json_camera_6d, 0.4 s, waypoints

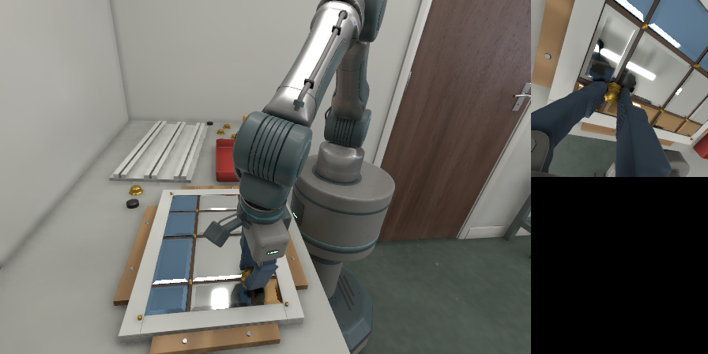R -27 156 484, -15 76 63, -31 -64 70, 22. Base. Camera 405, 8 -88 -48
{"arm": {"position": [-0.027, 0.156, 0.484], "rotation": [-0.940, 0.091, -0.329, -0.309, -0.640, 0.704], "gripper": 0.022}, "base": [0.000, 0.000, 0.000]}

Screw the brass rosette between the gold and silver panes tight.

{"arm": {"position": [-0.024, 0.157, 0.484], "rotation": [-0.992, -0.026, -0.120, -0.074, -0.648, 0.758], "gripper": 0.000}, "base": [0.000, 0.000, 0.000]}
